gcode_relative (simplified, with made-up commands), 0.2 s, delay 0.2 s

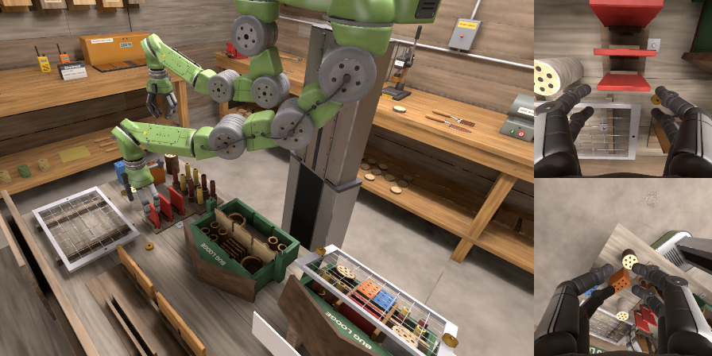R 307 -531 1063, 0 0 -100, -78 63 0, 25, tips 18 -21 146, 18 21 147, -18 21 147, -18 -20 147. L 487 -191 911, 0 0 -100, -26 97 0, 90, tips 18 53 147, 18 -53 147, -18 -53 147, -18 53 147. Base. Camera 576 656 1581, -46 -68 -57, -85 52 7

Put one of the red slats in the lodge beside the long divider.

T1 G91 G1 X0.0 Y0.0 Z0.0 A0.0 B0.0 C0.0 S25.3
T2 G91 G1 X0.6 Y0.6 Z-1.7 A0.3 B0.2 C0.5 S90.7
